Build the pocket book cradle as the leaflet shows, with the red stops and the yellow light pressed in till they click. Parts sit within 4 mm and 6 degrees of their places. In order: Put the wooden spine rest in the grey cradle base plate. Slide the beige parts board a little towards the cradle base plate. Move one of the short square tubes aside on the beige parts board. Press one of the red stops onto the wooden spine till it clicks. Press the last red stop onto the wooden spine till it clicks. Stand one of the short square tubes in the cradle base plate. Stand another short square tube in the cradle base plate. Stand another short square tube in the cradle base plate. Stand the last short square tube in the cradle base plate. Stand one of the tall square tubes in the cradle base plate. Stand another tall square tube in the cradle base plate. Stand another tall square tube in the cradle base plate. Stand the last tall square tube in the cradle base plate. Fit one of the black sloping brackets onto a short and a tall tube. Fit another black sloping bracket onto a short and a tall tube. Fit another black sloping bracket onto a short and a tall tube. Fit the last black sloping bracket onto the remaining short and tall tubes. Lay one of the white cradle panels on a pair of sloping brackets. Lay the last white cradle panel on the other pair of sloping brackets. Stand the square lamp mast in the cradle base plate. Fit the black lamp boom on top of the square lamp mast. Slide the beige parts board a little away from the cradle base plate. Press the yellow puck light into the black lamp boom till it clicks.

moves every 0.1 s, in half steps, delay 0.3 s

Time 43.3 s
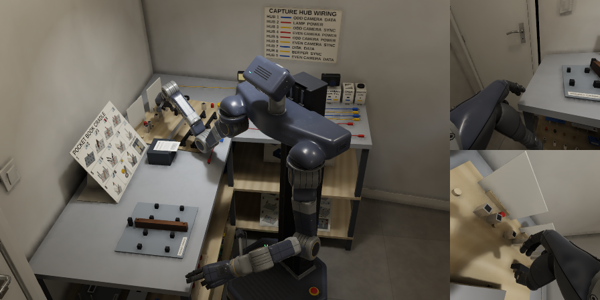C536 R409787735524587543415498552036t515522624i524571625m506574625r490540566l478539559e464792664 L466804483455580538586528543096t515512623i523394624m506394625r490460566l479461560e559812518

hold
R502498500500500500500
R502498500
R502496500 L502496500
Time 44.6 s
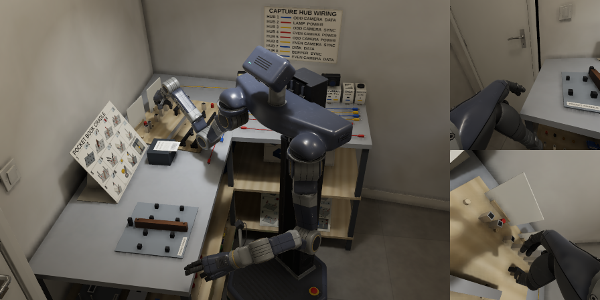C536 R408778731522587544412499547038t515521624i524573625m506574625r490540566l478539559e466783663 L466792483455580538586528543096t515512623i523394624m506394625r490460566l479461560e559801517

R504486499e505480495 L502488500e502476508
hold
hold
hold
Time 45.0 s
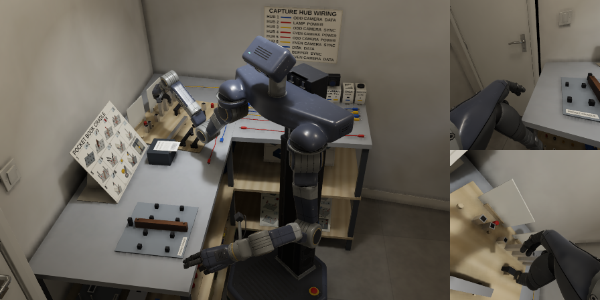C536 R408770731522587544411499547038t515521624i524573625m506574625r490540566l478539559e466775663 L466784483455580538586528543096t515512623i523394624m506394625r490460566l479461560e559793518

hold
R485510497500490500500
R466522494498478500500
R454532493498470500500
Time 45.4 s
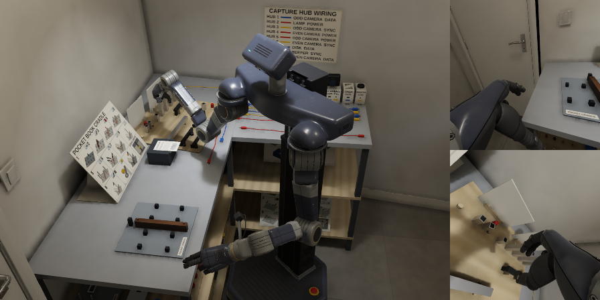C536 R408770731522587544412499547038t515521624i524573625m506574625r490540566l478539559e466774662 L466784483455580538586528543096t515512623i523394624m506394625r490460566l479461560e559792518

R449534491500468500500
R447536490500468500500
R447534492498466500500
R447534492498466500500
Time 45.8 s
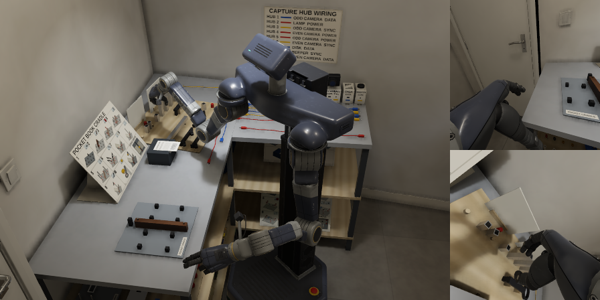C536 R401775731516588546406499534038t515521624i524573625m506574625r490540566l478539559e466774662 L466784483455580538586528543096t515512623i523394624m506394625r490460566l479461560e559792518

R451536491498470500500
R466538492498478500500
R481538498500486502500
R494524499
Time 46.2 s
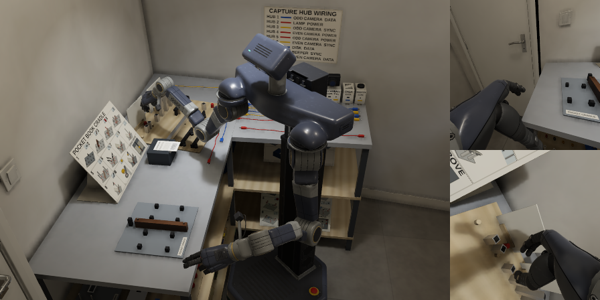C536 R389783729505588547400500510038t515521624i524573625m506574625r490540566l478539559e465773663 L466784483455580538586528543096t515512623i523394624m506394625r490460566l479461560e559792518

hold
R504498499
hold
R502502500
